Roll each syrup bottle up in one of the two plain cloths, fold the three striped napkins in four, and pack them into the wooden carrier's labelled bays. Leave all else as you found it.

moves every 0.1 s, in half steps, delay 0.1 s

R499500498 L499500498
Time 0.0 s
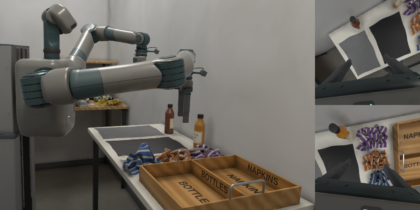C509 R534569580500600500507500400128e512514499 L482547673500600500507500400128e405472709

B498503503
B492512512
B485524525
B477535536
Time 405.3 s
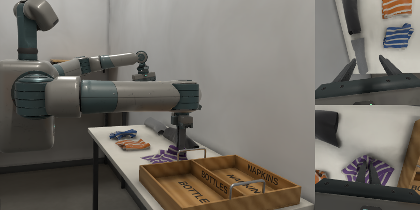C509 R532607572500600500533500406026e522532488 L492570689515599506409516462088e399519676

R501482498500502500504 L494502438498498506490e509490496
R497472495500506500500 L493504424498500506500
R496464493500512500505 L492508413498500506495
R494454492500520500500 L493510403498500506500
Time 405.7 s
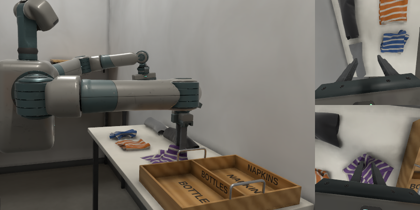C509 R532604572500600500532500405030e522530488 L492570680512599505409513462078e399518676

R494450490500526500504 L493514395497500505495
R493450488502528501500 L494516389497500505500
R491456485500530500503 L495518387497500505496e530492489
R490466485500532500500 L497516387497502505500e537492487
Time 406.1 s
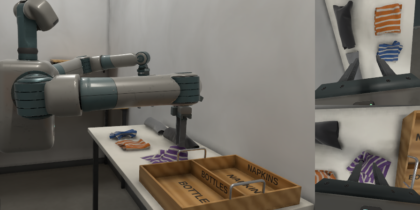C509 R531596571500600500519500402039e522526486 L491572663509599505408510461068e402518675

R488476484500534500500 L498516390497502505500
R483484479500534500500 L498518392497502505500
R480490472500536500500 L499518392497502505495
R476492467500538500500 L502518391
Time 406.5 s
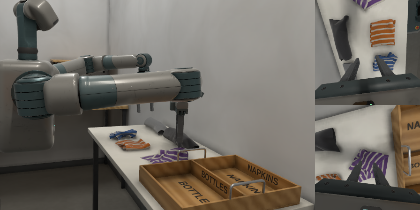C509 R529591568500600500500500400042e523522483 L491575645506600503408507462064e408517673

R471494461500540500500 L504518389499504504497e557492474
R468494456500542500500 L504518389499504504500
R467494454500544500500 L504518391499504504497
R463496453499546502500e503488457 L503520393497502503500
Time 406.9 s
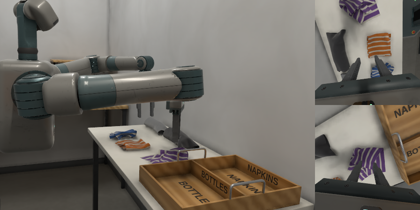C509 R525589562501600500477500403042e524521477 L492578626504600503407504464056e417516669

R462498455499546502500e502484455 L502522397497502503497
R462498457499544502500e501488457 L503524403497502503500
R461500459500544500500 L504524408497504503500
R462502463500542500500 L502526416497504503500
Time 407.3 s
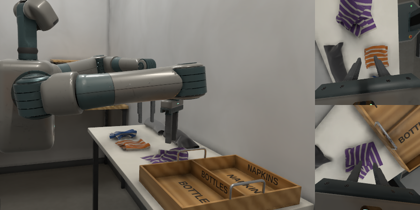C509 R518589554500600500449500414042e524518468 L493582607501600501406502465050e430516662

R464506466500542500500 L501530419499506504496
R463514467499542502500 L500536423499506502500
R463524469499544502500 L501540426500508500500
R462532471499542502500 L500544430500508500500
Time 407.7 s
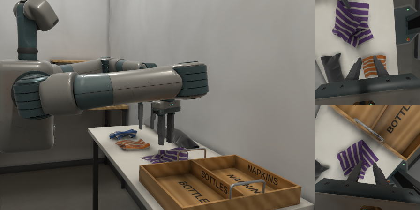C509 R513589548501600500431501428042e524518464 L494587595500600501405500467046e437518657

R463536474500540500500 L498544437498508499497e540516467
R468534479500534500500 L499538448e532516473
R475530485500526500500 L498530460498504499500e524514479
R484518490500516500500 L498520477
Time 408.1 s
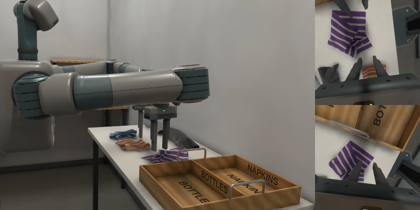C509 R507595544500600500415500448042e525521461 L494594583500600500404500472043e446522651

L499510489500502500500
hold
R498502499
hold
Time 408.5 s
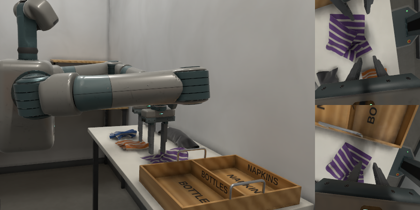C509 R506597543500600500412500452042e525521461 L494596581499600500404500473043e446522650

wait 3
L498502501
R498502501
hold
hold
R500500500
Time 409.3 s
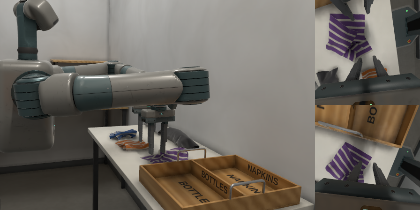C509 R506597543500600500412500452042e525521461 L494596581499600500404500473043e446522651

L498500499
hold
R501504498500504500500 L499504498500496500500
R505512497500510500500 L502512494501490498500
R509520496500518500500 L503522490501484498500
R514528495500524500500 L504530486500478500500
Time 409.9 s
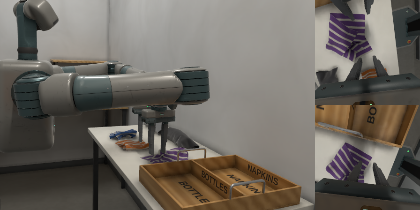C509 R506598543500600500411500455042e525522461 L494597581500600500405500470043e447523650

R514534495500526500497 L504536485500474500497
R514538495500528500500 L506540485498472499500
R511538497501526498500 L506544487499474498500
R509540496502524499500 L504544491501476498500
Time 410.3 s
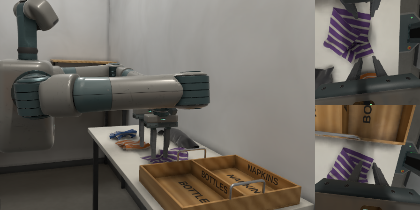C509 R509603542500600500406500467039e525525460 L495602579500600500409500457040e449526649

R507540498502520499500e501518498 L502544492501480498500
R504538499 L502540494
R500532500 L501532496501494498500
R498524499 L500526500
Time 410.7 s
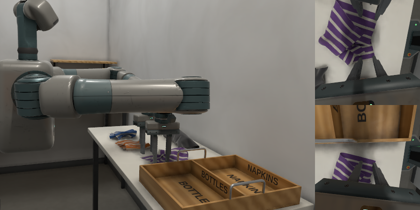C509 R510610542500600501402501479039e525529460 L496610577501600500415501447040e450532648

R498518499 L498518499
hold
hold
hold
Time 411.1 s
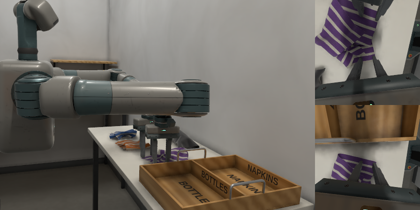C509 R510613542500600501402501480039e525530460 L496613577501600501416501446040e450533647

hold
R498502499 L498502499
R498504499 L498506499
L498508499
R500504500 L498510499
R500506500 L498510499
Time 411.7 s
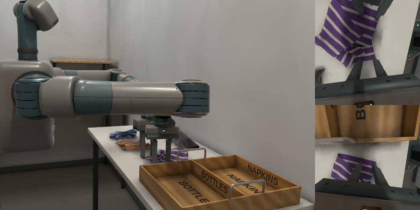C509 R510613542501600501402501480039e525530460 L496613577501600501416501446040e450533647

hold
R500506500500500500497 L500510500500500500497
R502506501 L502508501
R504506499500500500495 L503508503501500498496
R504506499 L505508503
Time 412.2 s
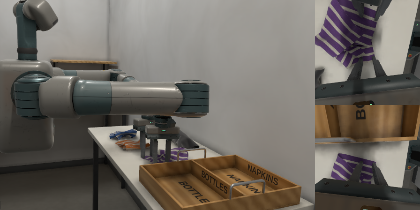C509 R510613542500600501402500480031e525531460 L496613577501600500416500446033e450534647

R504506499501500498497 L505508505501500498496
R504506499
R506506500501500498496 L503508503502500501496
L503508503
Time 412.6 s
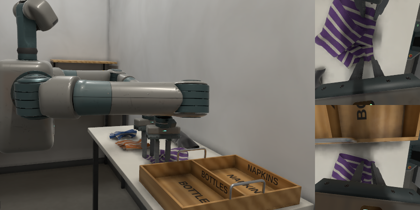C509 R511613542501600501402501480025e525531460 L497613578501600500416501446025e450534648

R506506502500500500496 L505506503502500499495
R506506502 L505506505501500498500
R506508502500500500496 L505508505501500498497
R506506500 L505508505
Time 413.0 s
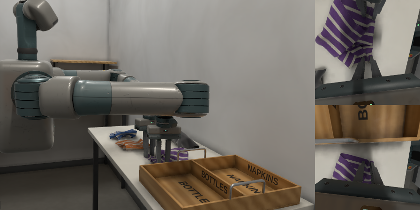C509 R512613543500600501402500480017e525531460 L498613578501600500416501446017e450534647

R506506500500500500496 L503508503500500500496
L505506503
R506508500500500500493 L505508503500498500493
R508508500501500498493 L507508506501498498493
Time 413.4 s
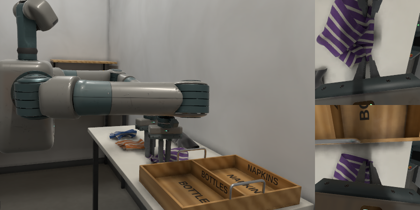C509 R513613543500600501402500480013e525531460 L499613579501600500416501446013e450534648

R508506500501500498495 L507508506501500498495
hold
hold
hold
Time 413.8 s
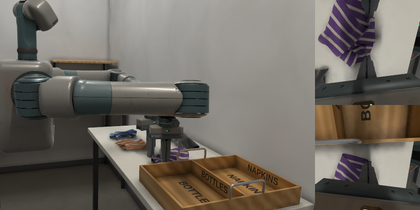C509 R514613543501600501402501480002e525531460 L500613580501600500416501446002e450534648

hold
R501488498500494500500 L497488503502506501500
R500468494501488498500 L495468505502512499500
R498442491501480498500 L490442506502518499500
R495426486501476496500 L486424507502520499500
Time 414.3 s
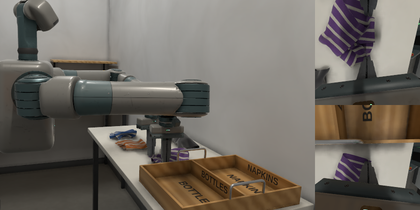C509 R515612543501600501403501477002e525530459 L500612580501600501414501449002e450533648

R495416486499478498500 L483416508502520499500
R496414484499480498500 L481414509502518499500
R492414483 L479414509500512500500e480442511
R488416482500492500500 L475414508e481444509
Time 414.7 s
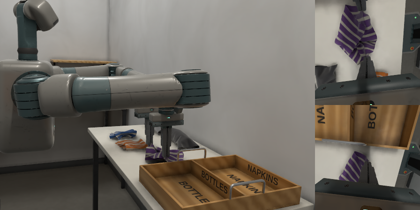C509 R514596540503600501407503464002e524520455 L497596582503600502409504460002e446522650

R482414481 L472414505
R478414480 L468414504
R473414476498500501500e486444482 L464414503499500502500
R471414476e485442479 L461414500
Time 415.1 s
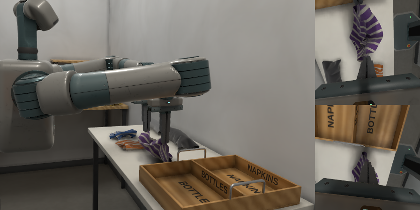C509 R512581537503600501408503462002e522511452 L492581583503600501408503461002e442513652

R467418475 L457416499
R463420476499500502500 L453420498499500504500
R457422474499500504500 L450422495
R453422473 L446422492498502506500e474450504
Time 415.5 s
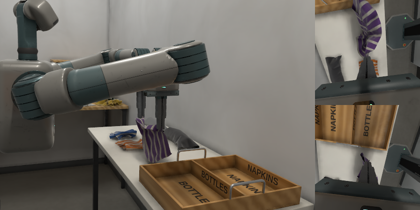C509 R506567533502600501408502462002e520502449 L485567583502600501408502461002e438505653

R447422472497500505500 L441424489
R442426468497500505500 L435424487498500506500
R436434467496498507500 L429434485498500506500
R433444466 L426444483498500508500
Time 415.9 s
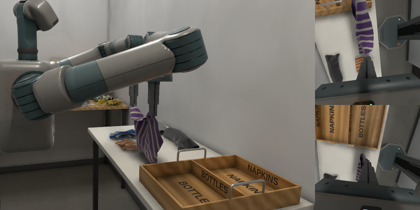C509 R499555529500600500408500462002e517496446 L477555581500600500408500461002e435498653

R427458464498500506500e482466483 L421460479
R421472463498500506500e482468483 L415472476498500506500
R415482461e482470483 L410482472
R413490461497500503500e485474486 L408490472499500504500
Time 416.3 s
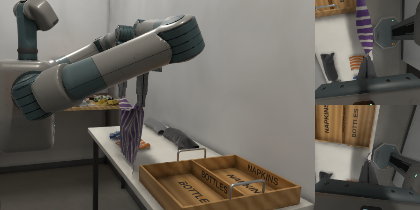C509 R485547522497600499408497462002e514489442 L462547577497600499408497461002e430491654

R426498468497500503500e488478491 L422498475499500504500
R443506475 L439506480
R461512483 L458512485
R472516488 L472516488
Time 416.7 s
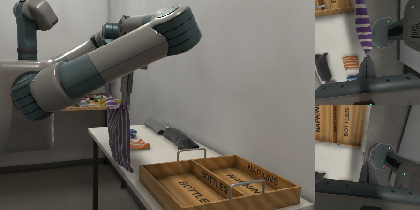C509 R475546517496600498408495462002e512486441 L451546573496600499408496461002e428488654

R484512492
R491508496
L496504499
hold
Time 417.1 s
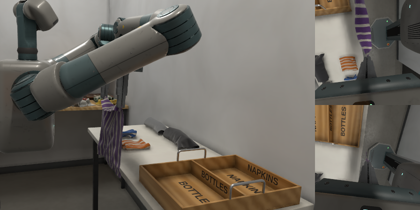C509 R471548515495600497408495462002e512486441 L447548572495600499408495461002e428488654

hold
hold
hold
hold
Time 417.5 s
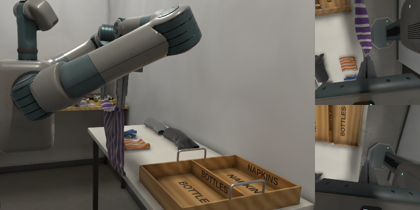C509 R471548515495600497408494462002e512486441 L447548572495600499408495461002e428488654

hold
hold
hold
hold
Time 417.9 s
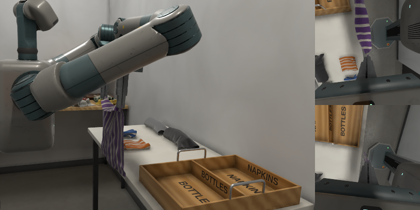C509 R471548515495600497408494462002e512486441 L447548572495600499408495461002e428489654

hold
hold
hold
hold
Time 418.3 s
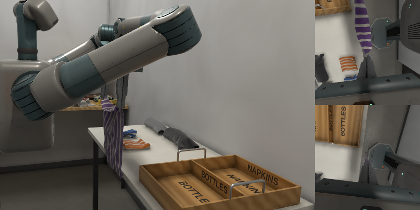C509 R471548515495600497408494462002e512486441 L447548572495600499408495461002e428489654

hold
hold
hold
hold
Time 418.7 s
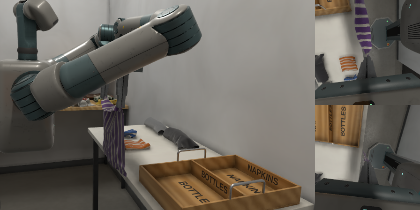C509 R471548515495600497408494462002e512486441 L447548572495600499408495461002e428489654

hold
hold
hold
R499502498 L498502499
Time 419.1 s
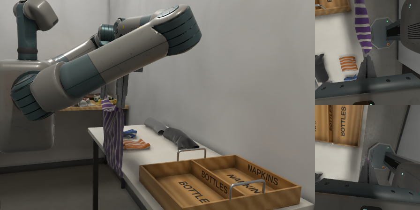C509 R471548515495600497408494462002e512486441 L447548572495600499408495461002e428489654

R499506498 L498504501
R499508496 L497508503
R499510496 L495510503
R500510494 L495510503
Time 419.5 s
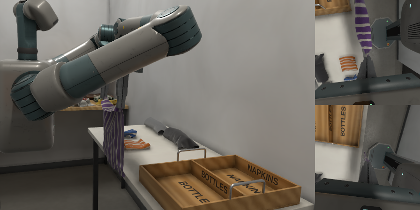C509 R471549515495600497408494462002e512487441 L447548572495600499408495461002e427489654

R500510494 L495510503
R500510494 L497510505
R502510494 L497510505
R502510494 L495510505
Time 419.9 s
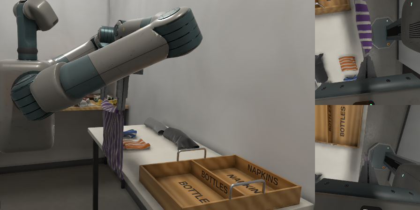C509 R472550514495600497408494462002e512487440 L447550573495600499408495461002e427490655

R500510494 L495510503
R500510494 L495510503
R500510494 L497510505
hold
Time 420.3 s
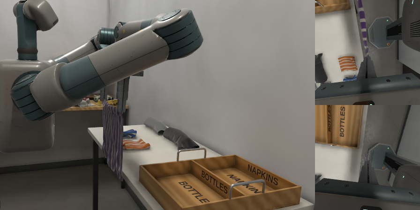C509 R472552513495600497408495462002e513489439 L446552574495600499408495461002e427491656

L497506503
hold
R499502498
R498500499 L498500499
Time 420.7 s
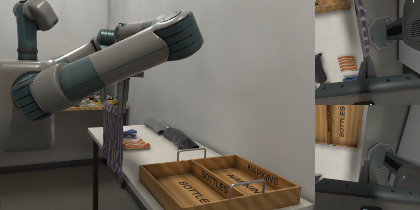C509 R472552513495600498408494462002e513489439 L446552574495600498408495461002e426492656

hold
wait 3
R499502498
R499506498 L498506499
R494520498 L496520499
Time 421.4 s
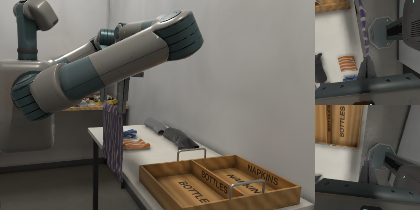C509 R472552513495600498408494462002e513489439 L446552574495600499408495461002e427492656

R493536502502500501500 L496536499498502499500
R497550503 L498552499
R504560507 L505560503
R516564510 L517564507
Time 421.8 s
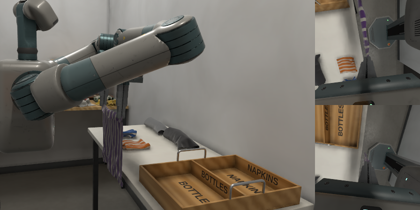C509 R472559514495600498408494462002e515494440 L447560574495600498408495462002e428497657

R527562515501500498500 L529562514
R542554521501500496500e516538508 L542554521501500498500
R552546524e513532506 L553546526
R559538526 L559538528501500496500
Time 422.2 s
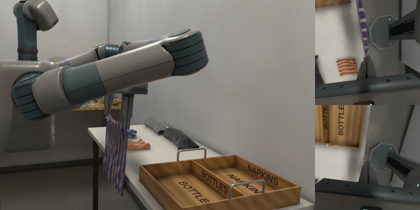C509 R478569517496600498408495462002e518500442 L453569577495600498408495462002e430505659

R563534527 L561534527
R564530525 L564530525
R564528525 L564530525
R564526525 L564528525e509520498
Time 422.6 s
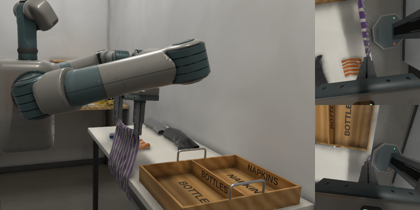C509 R489574522496600498408495462002e520506443 L464574582496600498408495462002e431511660

R564526525 L564526525
R564526525 L565526528
R564528525e507520512 L565526528
R566528526e507518514 L563528527500500500500
